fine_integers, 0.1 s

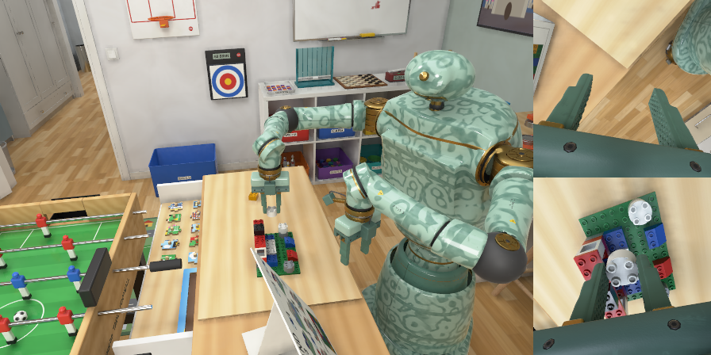R 567 -173 145, 0 0 -100, -88 48 0, 30. L 482 121 151, 0 1 -100, -99 -12 0, 60. Base. Camera 974 660 780, -37 -79 -49, -89 45 -4
56680,-17295,14535,16028,-26962,-8,3019,48225,12079,15136,-23518,20769,52,5965,0,0,0

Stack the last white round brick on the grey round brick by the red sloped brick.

57480,-11276,14269,16725,-26528,-12,43,48218,12078,15135,-23523,20773,43,5965,-11,11,-2
